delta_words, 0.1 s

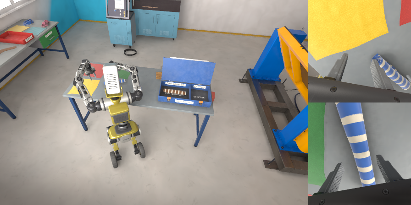R -452 1319 1613, 0 100 1, 25 0 -97, 70. L -673 1264 1552, 18 98 -3, 68 -10 73, 50. Base. Camera 1386, 2 73 68, 100 -2 0

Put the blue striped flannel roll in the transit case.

R down 4 tipaway 0 L right 0
